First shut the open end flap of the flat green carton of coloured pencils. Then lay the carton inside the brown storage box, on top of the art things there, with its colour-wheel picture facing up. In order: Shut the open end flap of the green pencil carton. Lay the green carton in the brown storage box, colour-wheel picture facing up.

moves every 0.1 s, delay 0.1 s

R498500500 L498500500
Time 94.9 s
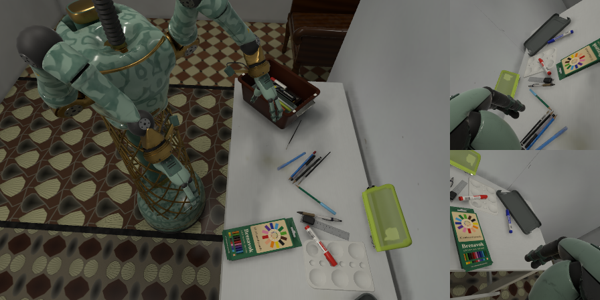C557 R473655323500600500566500425080t513490603i518589604m503590605e417575353 L529659392500600500434500575081t513510603i518411604m503410605e479576407

Lt500501500i500498500
Lt500507497i500492496m500495498
Lt500513493i500486493m500489494
Lt499517489i500482488m500483489
Lt499514489i500485489m500487490
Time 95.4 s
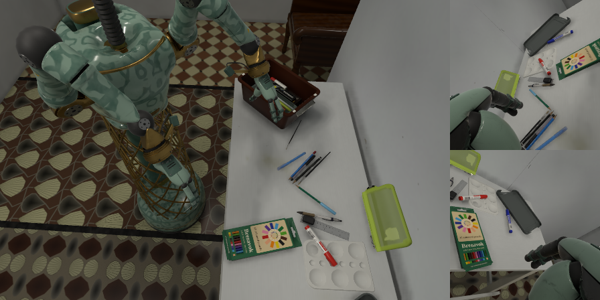C557 R473655323500600500566500425080t513490603i518589604m503590605e417575353 L529659392500600500434500575081t513519599i518403601m503403602e479576407

Lt499509492i500490492m500491493
Li500493493m500494494
Lt501502498i500495495m500496497
Li500496496
Lt501501499i500497495
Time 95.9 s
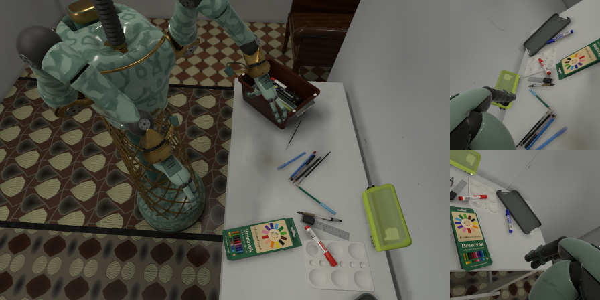C557 R473655323500600500566500425080t513490603i518589604m503590605e417575353 L529659392500600500434500575081t512531590i517391593m503390591e479576407

hold
Rt509506502i500504498m500502500 Li500497496
Rt536527499i501513494m500509498 Li500500499
Rt550553486i503524485m500522494
Rt539572469i504526481m500529487
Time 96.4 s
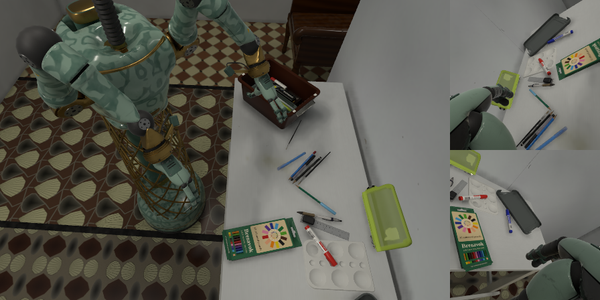C557 R473655323500600500566500425080t535503605i518595602m503595605e417575353 L529659392500600500434500575081t513531589i518389589m503390591e479576407

Rt503575460i504520483m500524487
Rm500515490
Rt486522487i501504496m500508493
Rt492504499i498497503m500502498
Rt496492507i493474518m500477513
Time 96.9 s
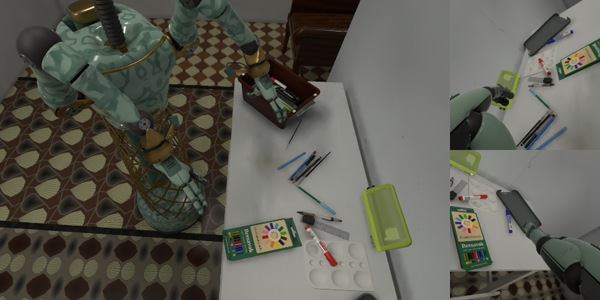C557 R473655323500600500566500425025t553583564i522617585m503625589e417575353 L529659392500600500434500575081t513531589i517390590m503390591e479576407

Rt490480510i492446522m500432510
Rt481469508i495437515m502416479
Rt472462497i498451504m502438460
Rt478473494i500473498
Ri500489498m501496484
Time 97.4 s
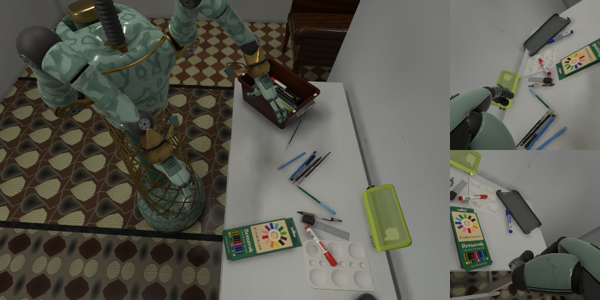C557 R473655323500600500566500425000t528550572i514551607m505538572e417575353 L529659392500600500434500575081t513531589i517390590m503390591e479576407

Rt494495497i500496499m500499495
Rt497498499i500497499
R499504501t499498499i500497499e502505498 L499503501e502504499
R499510501t499499499i501497499e502511498 L499509501e502511499
R498517500t499499499e502518498 L499517500e502518499
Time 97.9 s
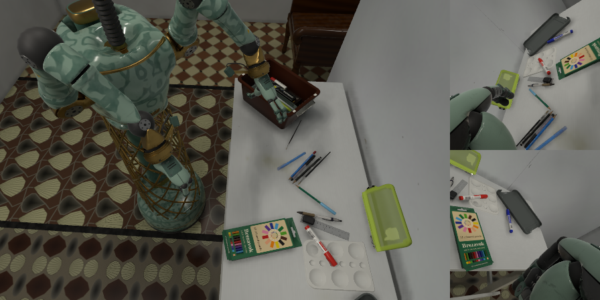C557 R473657323500600500566500425000t519539568i514542605m505536563e417576353 L529660392500600500434500575081t513531589i517390590m503390591e479576407

R498523500t499499500e504522500 L499523500e503522498
R498527501e507524501 L498526500e505524497
R499524501e504522499 L498523500e503523498
R499521500e502522498 L499520501e501522498
R498520500i499501500e501522498 L499520501e501522499
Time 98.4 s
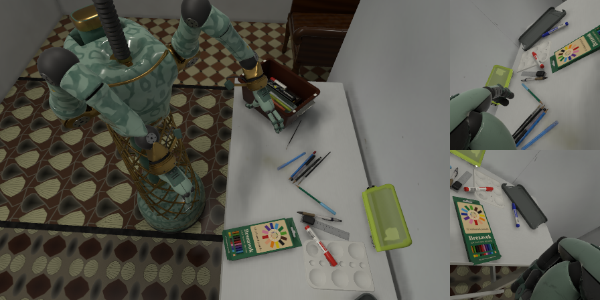C557 R473669323500600500566500425000t518537567i515539604m505536563e419586354 L529673392500600500434500575081t513531589i517390590m503390591e481588406

R498521501e501522498 L498521500e502522499
R498520501e501522497 L498520500e501521499
R498519500e500521496 L498518500e500521499
R498515500e496520494 L499514500e497519501
R498508500e495514494 L499508501e497513501
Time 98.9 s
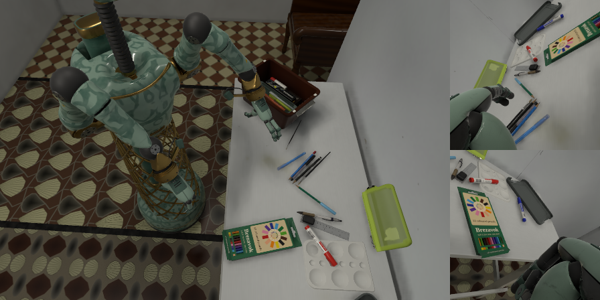C557 R473680323500600500566500425000t518537568i515538604m505536563e419598354 L529684392500600500434500575081t513531589i517390590m503390591e480599406

Re498506496 L498502501e499505500
hold
R499501501
hold
Lt500499501i500502502m500502501
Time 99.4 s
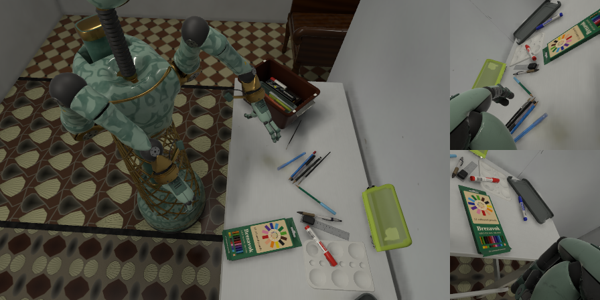C557 R473681323500600500566500425000t518537568i515538604m505536563e417601353 L529685393500600500434500575081t513531589i517390590m503390591e479602407

R499501500500499499500 L499501496500501500500t500492507i500506504m500505504
R500502499500497498500 L498503490500502499500t500490508i500506504
R503505499499494497500e506503498 L497506480500505499500t500493506i500506504m500505504
R504508498498492497500e507505493 L497509469500507499500t500499500i500504503m500505504
R505511498499489496500e499510476 L497512459501509498500i500503503m500505504e508508491
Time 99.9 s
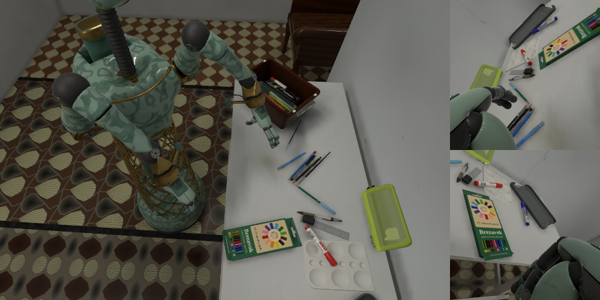C557 R474683323503600499571497430000t518537568i515538604m505536563e418601353 L529687386500600500438500578081t513523596i517396594m503395596e479603404

R507513497499486494500e490517458 L496513452501511498500t500504497i500503503e513508495
R509513496498485493500e487523454 L495514449500511498500t500499500i500502501m500502500e514513490
R509512496497485493500 L494514448500512498500t500502499m500501501e517516488
R509512497497484493500 L495514449500512498500t500497502i500501500
R509512497498484493500 L496514449499511498500t500498502
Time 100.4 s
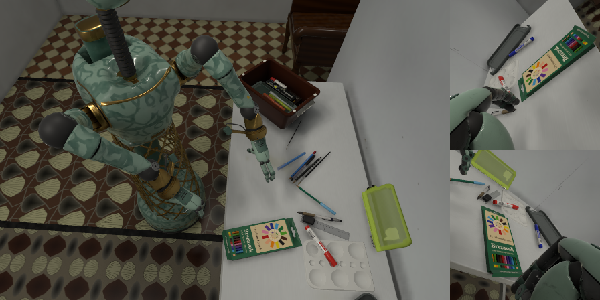C557 R480690321514599498586487451000t518537568i515538604m505536563e413610334 L527695359504600502455500590081t513525594i517400597m503400599e485609398

R509513497498485493500 L497514449499512498500t500497502
R509513497497485493500 L497514449499512498500t500496502i500502501m500502500
R509512497497485493500 L497515452500511498500t500484506i500511504m500507501e501540474
R509512497498485493500 L497517455500510498500t500500501i501500501m500500499e503544478
R510513497498485494500 L497517465500508498500t500504498i501496499e505542484
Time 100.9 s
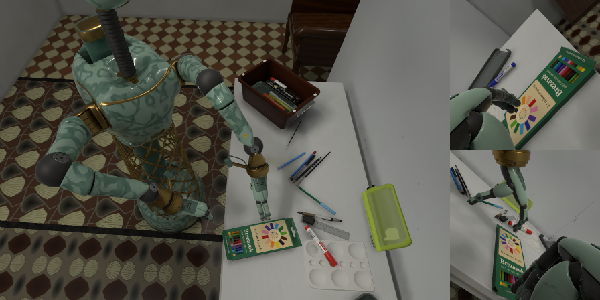C557 R486696318527596500594473478000t518537568i515538604m505536563e408626320 L525703331507600502475500597081t513515600i517406599m503404600e488625387

R510513497498484494500 L497516476500506499500t500507497i500494498m500496499e506538490
R510512498498484493500 L499513488499504499500i500498499
R509512498497485493500 L499510497
R508511497498487494500 L499505501
R507509498498489495500
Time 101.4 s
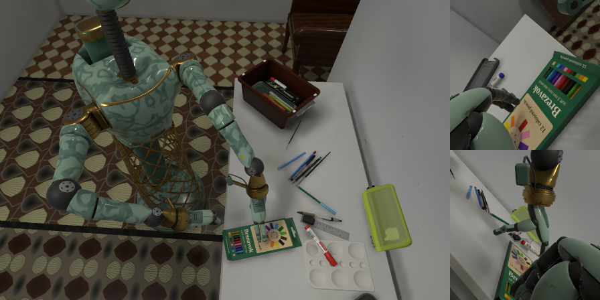C557 R492704316538592505592462507000t518537568i515538604m505536563e406644315 L525710320509600501483500599081t513521597i518400598m503400599e490640382

R505507499499492496500
R503505500499495498500
R502502501499498499500
R501500502500499499500
hold
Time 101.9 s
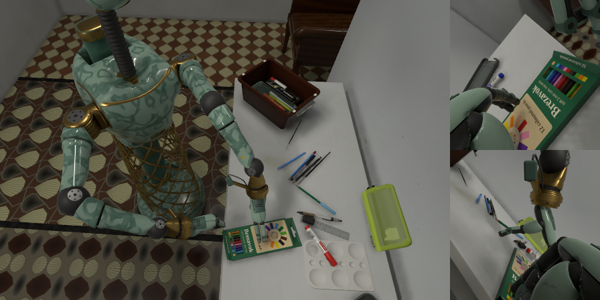C557 R494707315541591508589458518000t518537568i515538604m505536563e407653315 L525711320509600501483501599081t513521597i518400598m503400599e490640382

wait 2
R499499502
L499500505
R500499503 L498500506
hold
L499499504
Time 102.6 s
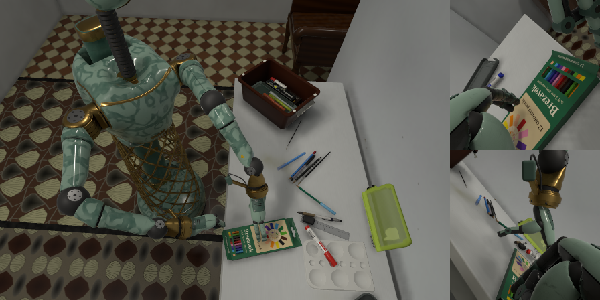C557 R494706315542590509589457518000t518537568i515538604m505536563e407653315 L524711321509600501483501599081t513521597i518400598m503400599e490640382

hold
hold
L500503503
R499499501 L500506502
R500499500 L499510501
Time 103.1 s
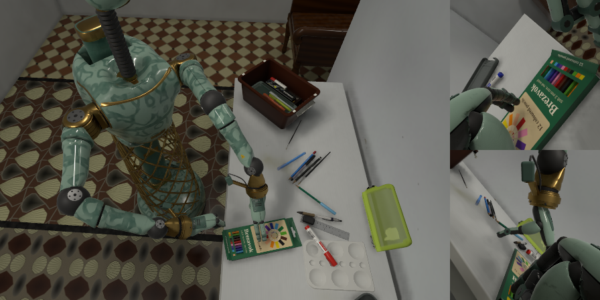C557 R494706315542590509589457518000t518537568i515538604m505536563e407653315 L525711321509600501483501599081t513521597i518400598m503400599e490640382

R500499500 L499512501
R500499500 L500510502
L499507503
L498503507
R499499501 L497502513
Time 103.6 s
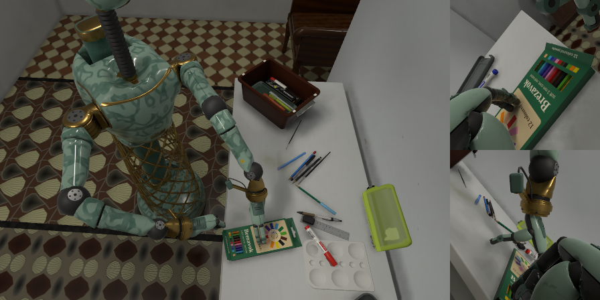C557 R494706315542590509589457518000t518537568i515538604m505536563e407653315 L525716320509600501483501599081t513521597i518400598m503399598e491645381

L497502520
L495501527
L493502532m500503502
L492502533m500504502
L492502533501500501500
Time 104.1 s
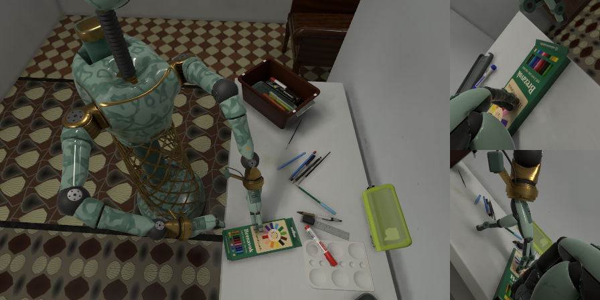C557 R494706314542590509589457518000t518537568i515538604m505536563e407653315 L523716331509600500483502599081t513521597i518400597m503397598e499635388

L492502530m501505502
L492502523
L494500515m501500500
L496497508m500498499
L497493503
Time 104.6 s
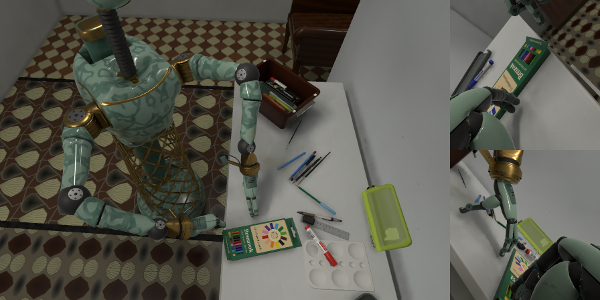C557 R494706315542591509589457518000t518537568i515538604m505536563e407653315 L520716342509600501483501599081t513521597i518400598m504402600e514635405

L498487501e490485493
L499484502e487481492
L499486502
L499490502
hold
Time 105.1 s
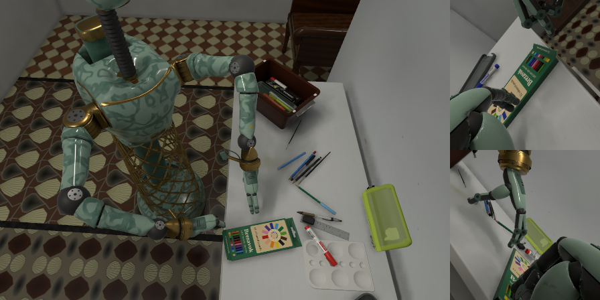C557 R494706314542590509589457518000t518537568i515538604m505536563e407653315 L520709342509600501483501599081t513521597i518400598m504400599e510628405

hold
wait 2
L498500502
L497501501
hold
hold
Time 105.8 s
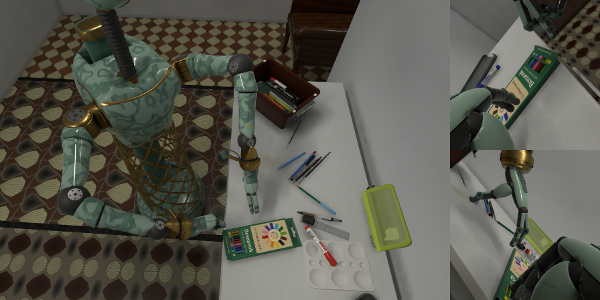C557 R494706314542590509589457518000t518537568i515538604m505536563e407653315 L520709342509600501483500599081t513521597i518400598m504400599e509626404

hold
Lt504502501i500508505m500508506
hold
Lt506503500i500508505
Lt513504497
Lt516505496i500501501
Lt516504495
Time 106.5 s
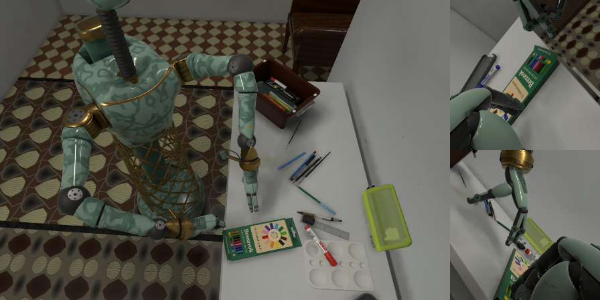C557 R494706314542590509589457518000t518537568i515538604m505536563e407653315 L520709342509600501483500599081t521520599i518408603m504408605e509626404

Lt514502496
Lt514502495
Lt513501496
Lt515500494
Lt516501491
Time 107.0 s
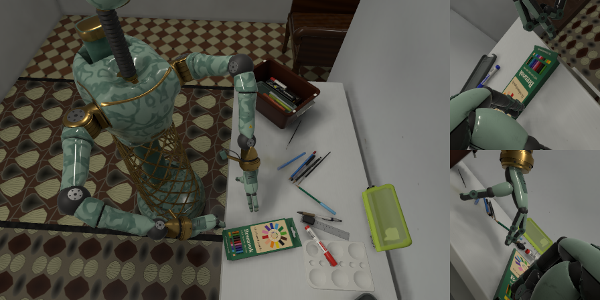C557 R494706314542590509589457518000t518537568i515538604m505536563e407653315 L520709342509600501483500599081t545522594i518409603m504408605e509626404

Lt516504489
L499501501t515502489
L499501497499500499500t514500489
L500501491497499499500t514500487
L501502483495499499500t513500486
